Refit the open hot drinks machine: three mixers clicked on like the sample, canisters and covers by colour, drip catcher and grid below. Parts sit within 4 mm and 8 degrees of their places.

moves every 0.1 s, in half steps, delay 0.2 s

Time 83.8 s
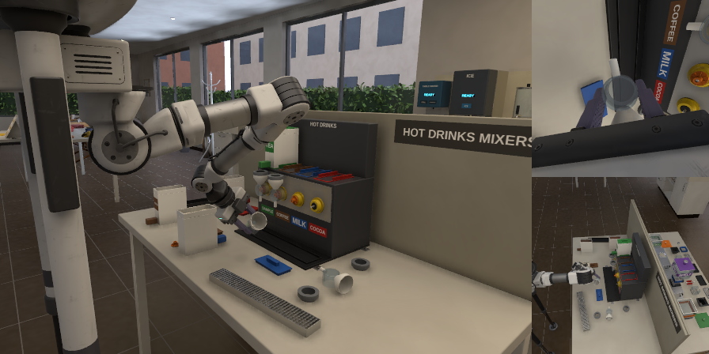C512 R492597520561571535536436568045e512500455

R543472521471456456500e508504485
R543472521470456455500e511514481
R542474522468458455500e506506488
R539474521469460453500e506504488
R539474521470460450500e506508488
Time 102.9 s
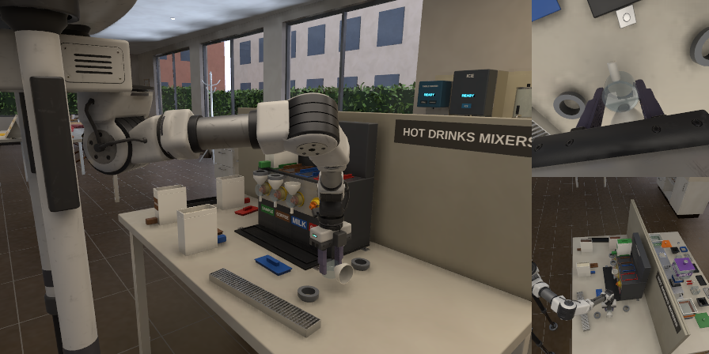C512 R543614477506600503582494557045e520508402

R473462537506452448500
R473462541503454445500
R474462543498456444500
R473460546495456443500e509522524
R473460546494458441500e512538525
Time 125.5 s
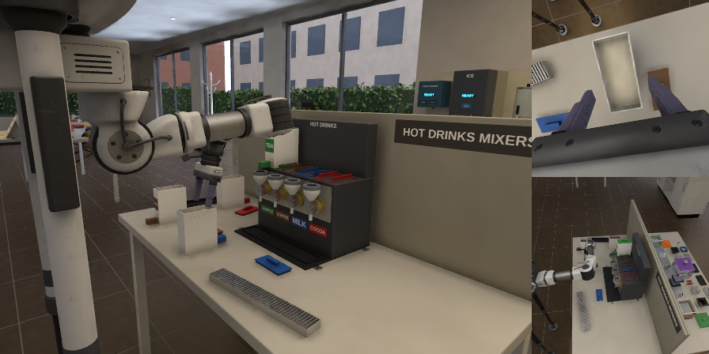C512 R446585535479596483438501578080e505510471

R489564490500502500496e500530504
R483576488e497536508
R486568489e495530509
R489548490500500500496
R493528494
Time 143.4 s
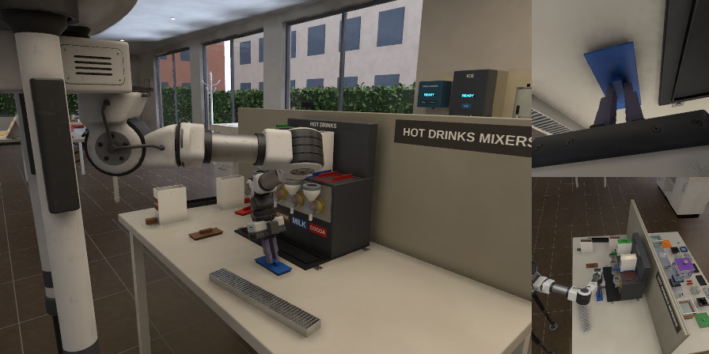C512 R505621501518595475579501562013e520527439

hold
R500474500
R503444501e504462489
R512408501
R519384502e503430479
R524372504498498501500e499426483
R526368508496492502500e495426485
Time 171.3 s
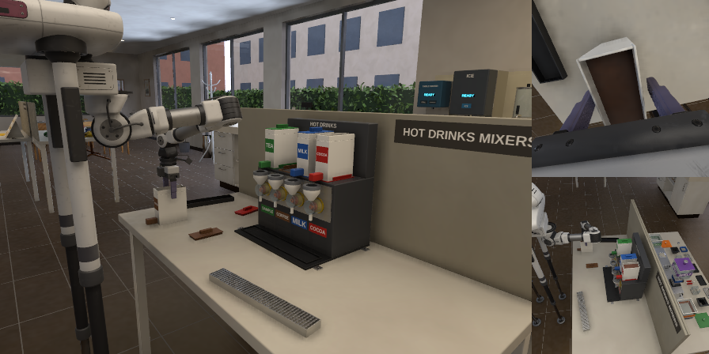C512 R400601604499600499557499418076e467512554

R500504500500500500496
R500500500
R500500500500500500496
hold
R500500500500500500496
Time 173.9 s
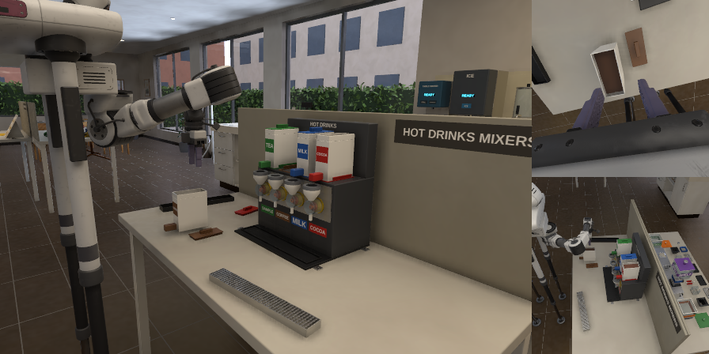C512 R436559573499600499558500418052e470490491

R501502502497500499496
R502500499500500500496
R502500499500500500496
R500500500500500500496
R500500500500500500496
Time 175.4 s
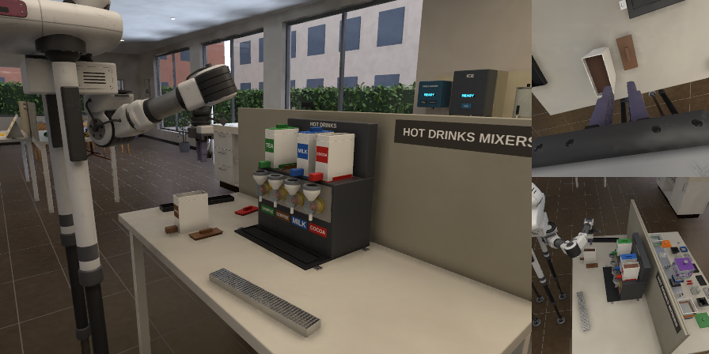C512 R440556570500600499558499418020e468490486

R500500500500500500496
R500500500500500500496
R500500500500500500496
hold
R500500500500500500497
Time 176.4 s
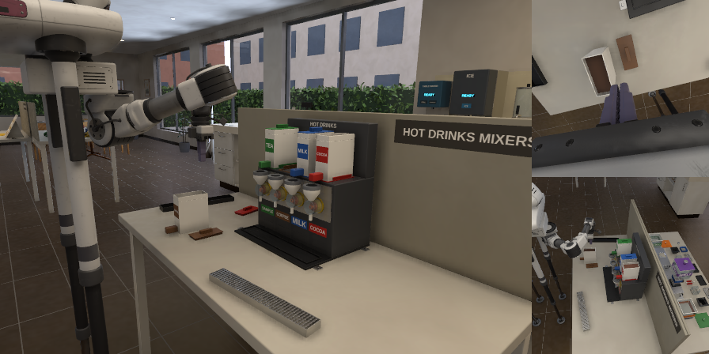C512 R440556570500600499558499418002e468490486

R455578535502504499540
R451592537502502499540e522528580
R455596535500498500540e519530586
R465582525500498500538
R482560513
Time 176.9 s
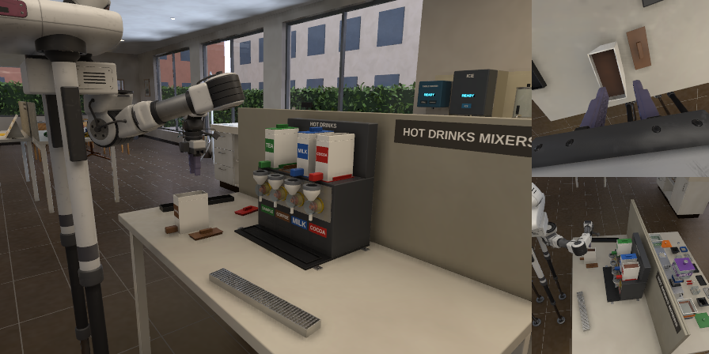C512 R430574578500600499557499418042e474497505

R494534505500500500500
hold
hold
hold
hold
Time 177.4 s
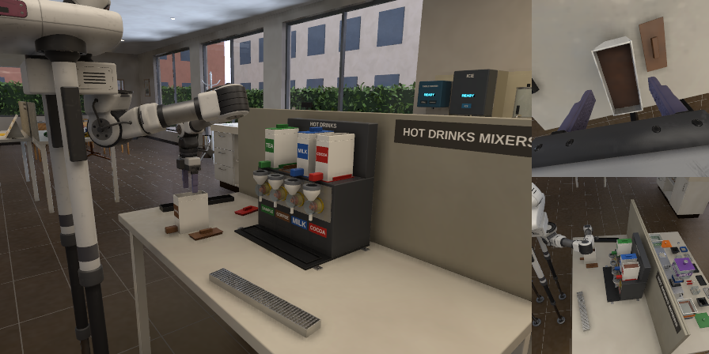C512 R426586581500600499557499418080e476501511

R499532498
R499564498500500500496
R499578498e508542516
R502570499e506540513
R501550497500500500496e502532510
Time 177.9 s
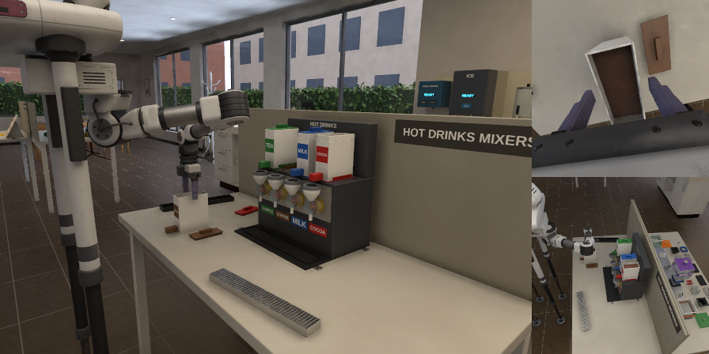C512 R426594581500600499557499418079e476505512

R500530500e504518503
R500514500500500500496e500508504
Re501498502
R500500500500502500496
hold
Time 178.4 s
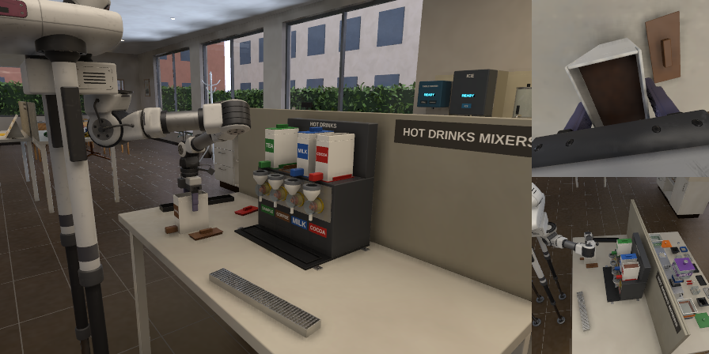C512 R426604581499600499557499418068e477512515

R500500500500500500496
hold
R500500500500500500496
hold
R500500500500500500496
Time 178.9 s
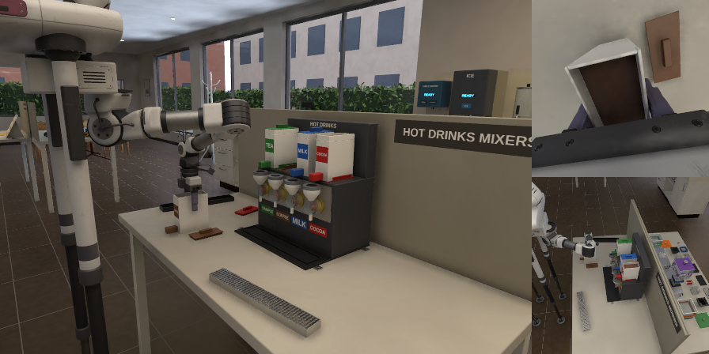C512 R426604581499600499557499418056e477512515

hold
hold
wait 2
R499474498
R505444496
R517414481
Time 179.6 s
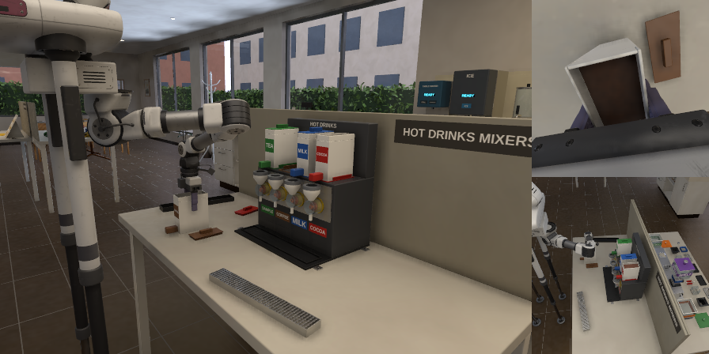C512 R426603581499600499557500418056e477511514

R534392464e483428417
R551390449e473428391
R564398443e463442380
R576406442e456456379
R584410443e452468390
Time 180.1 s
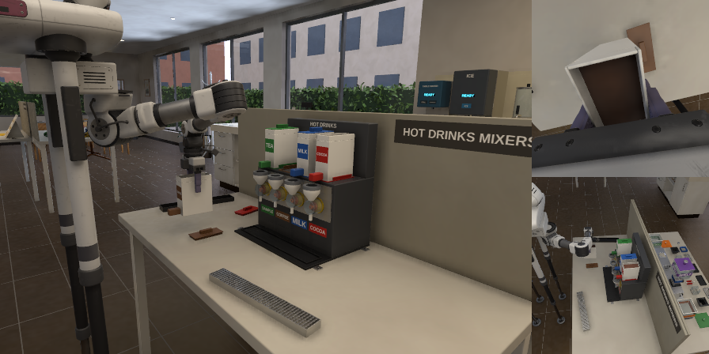C512 R433582574499600499557499418056e474498498

R590414446e453478405
R595416453e458484425
R600418459e465486446
R604420466e477490465
R608422475e487488486
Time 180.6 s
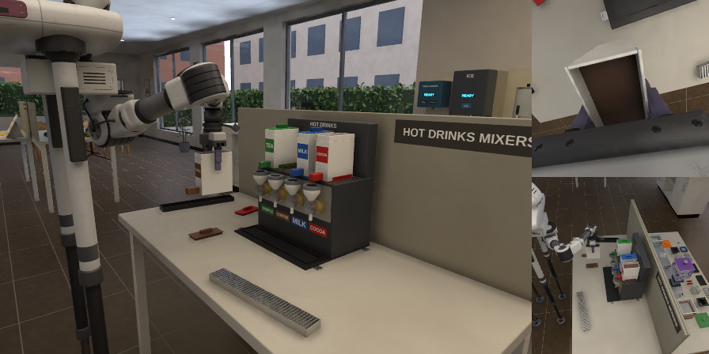C512 R457556558499600499557499418056e460489468

R610426485500498500500e496486502
R613428495e508486523
R615432505499498498500e517486541
R619438517499498498500e526488559
R620444529501498497500e532492573
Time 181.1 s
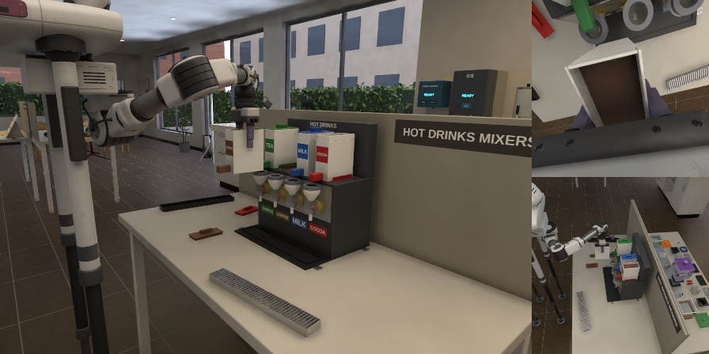C512 R487536553498600499558500418056e460486471

R621456545501496497500e537496591
R616472553499496498500e537502606
R604504561499496498500e536516609
R586534561e530528596
R555552541499498498500e520528561
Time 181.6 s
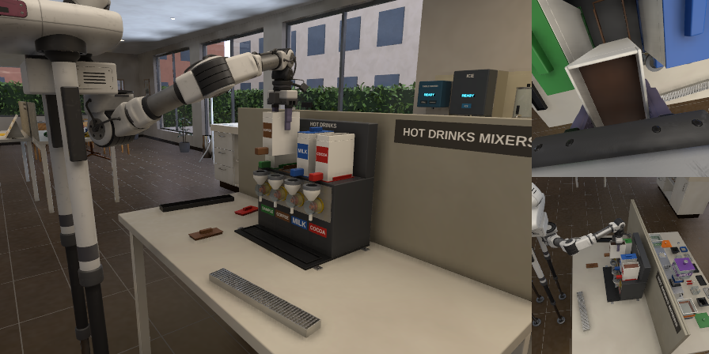C512 R515525562498600499560500420056e468486490

R525550521
R508532507
hold
hold
hold
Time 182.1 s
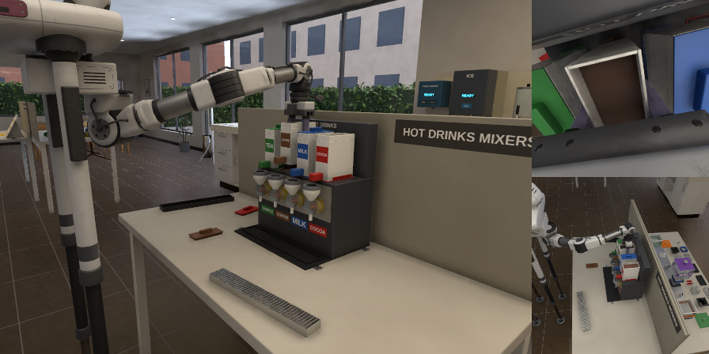C512 R528536571498600499562500421056e473492503

hold
R500514500
R498528501
R499528498
R499518498
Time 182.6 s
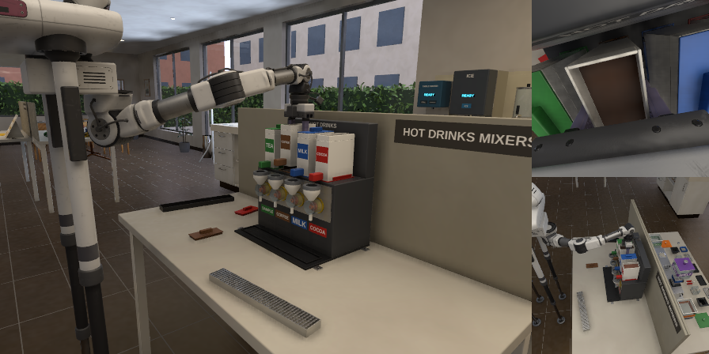C512 R528539571498600499562500421056e473494503

R500510500
R500508500
hold
hold
R500498500
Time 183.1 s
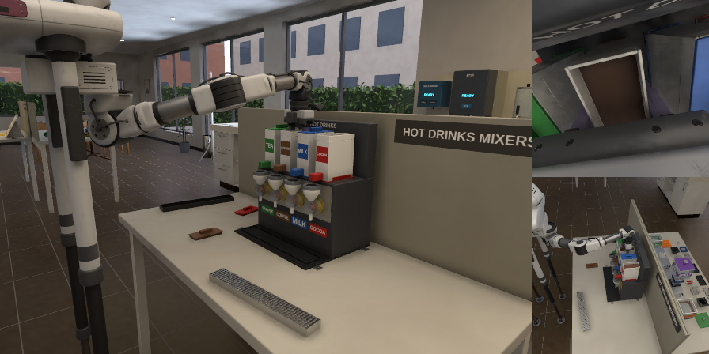C512 R528542571498600499562500421056e474496502

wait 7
R500500500500500500514
hold
R497502499
hold
R500502500
hold
hold
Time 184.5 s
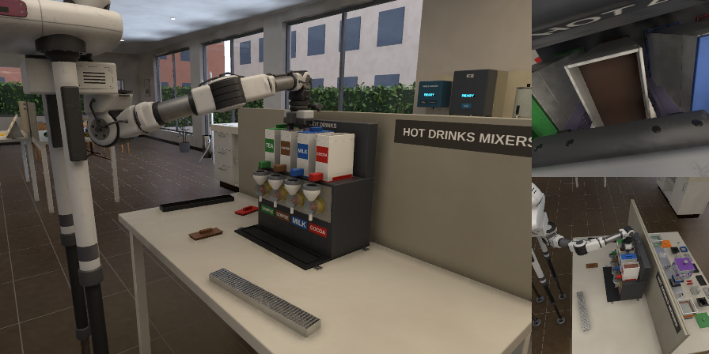C512 R528543571498600499562500421070e474496502

R500496500
R500476500
R500454500
R500436500
R497428499e490464516
R487418495e484454508
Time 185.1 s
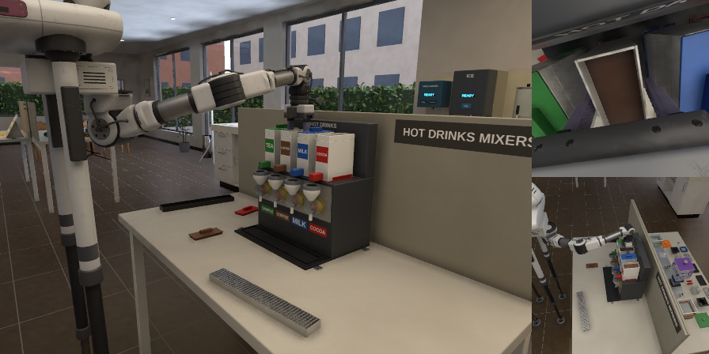C512 R528536571498600499562500421070e473494503

R470416488500500500496
R435440475
R400478467e476476416
R386518470498502501500e474488408
R381550477495506503496e479500424
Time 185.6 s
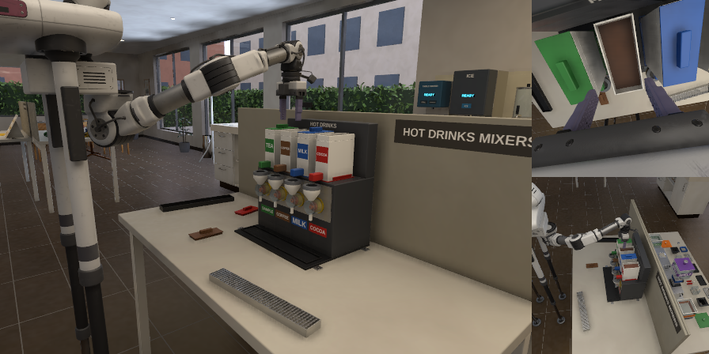C512 R518518567499600499562500421070e469484500

R387574485491510504500e484508443
R394586491490510502496e490512460
R402596498496504502500e497522466
R406602502503498501496e502534466
R411606504507492501500e505544469
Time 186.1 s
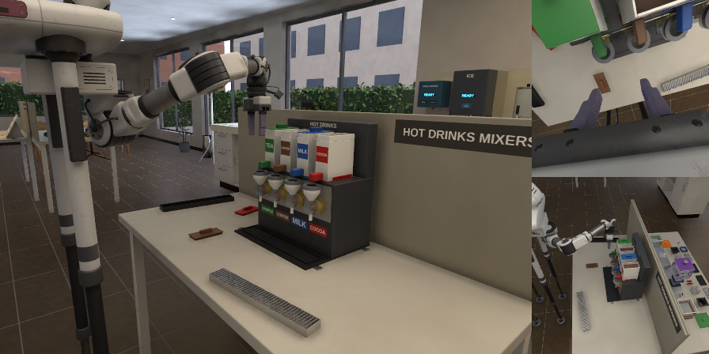C512 R488534562499600493557494418058e464483482

R418608508509488500496e508548474
R422610508507492501500e511546486
R424612507504498500496e514542502
R426612506e519544513
R429614505501500502496e522548523
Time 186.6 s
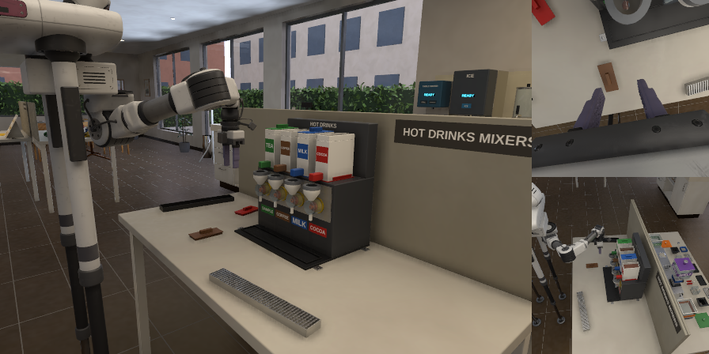C512 R465562564500600498562499421046e465494475

R435618502e523552529
R441620501500500500496
R447620501
R458616500
R473592499e511556523
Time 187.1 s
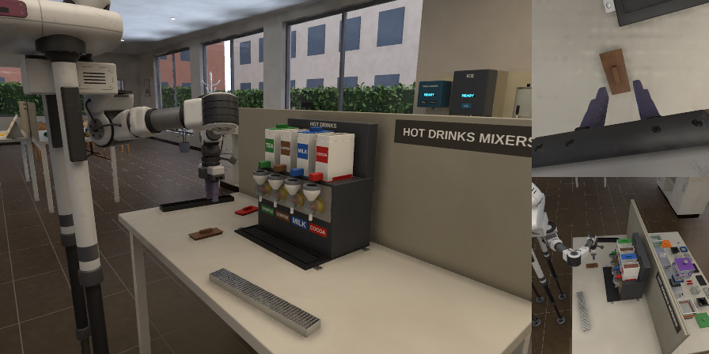C512 R446597565500600499562499421038e472512484

R488564499e507536514
R496534500
hold
hold
hold
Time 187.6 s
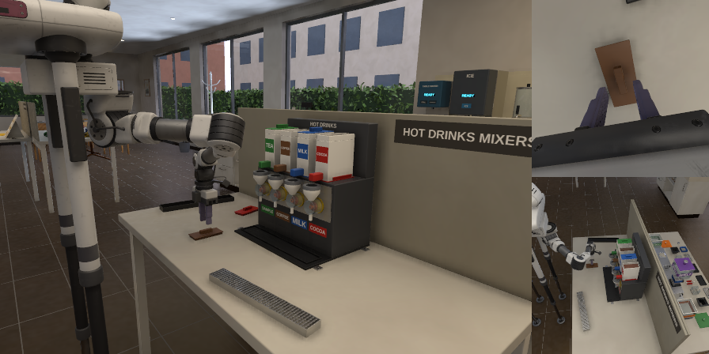C512 R442612565500600499561500421038e474521488

R499528498
R499554498501500502462
R500550500
R500530500
R500514500
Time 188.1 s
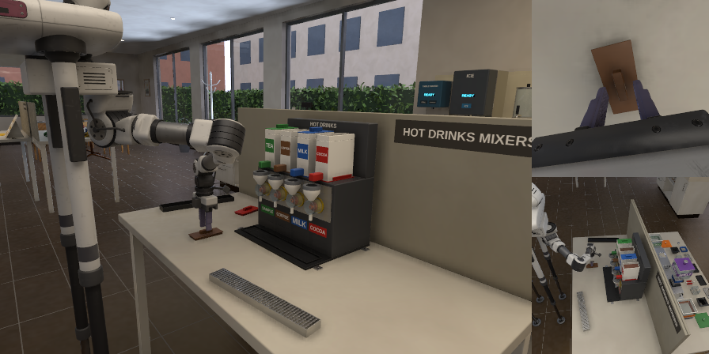C512 R442619565499600500561501421038e474525488

hold
hold
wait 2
R500478500e501480502
R500448500
R506412499
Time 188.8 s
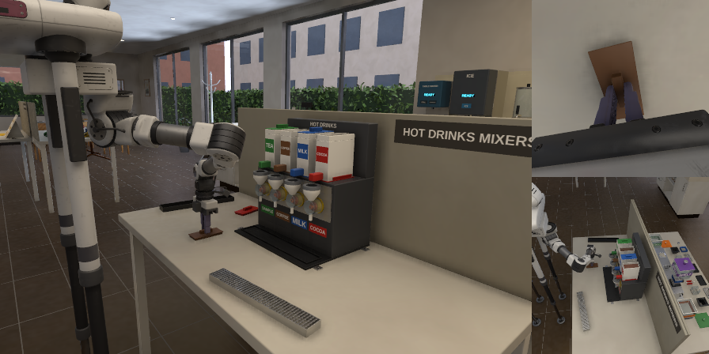C512 R442621565499600500561501421013e474526488

R511388499
R519376498e486418476
R525374497e482416471
R531374494e476424467
R537374494498496501500
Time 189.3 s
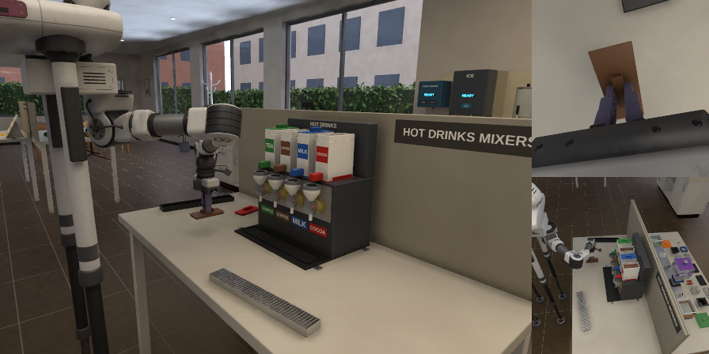C512 R445598565499600500562500421013e472512483

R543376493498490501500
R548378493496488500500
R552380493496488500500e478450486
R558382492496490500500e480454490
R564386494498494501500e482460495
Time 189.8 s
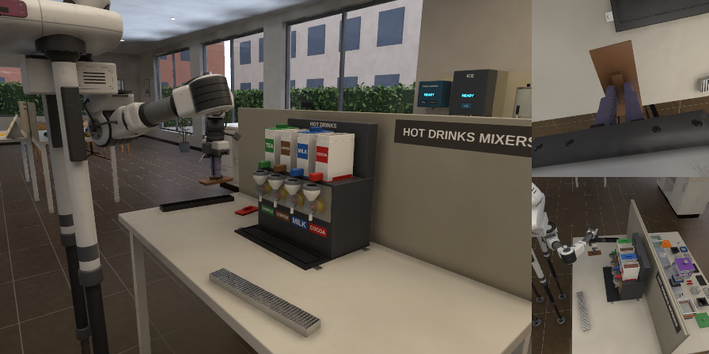C512 R456562562500600497567498426013e465493475

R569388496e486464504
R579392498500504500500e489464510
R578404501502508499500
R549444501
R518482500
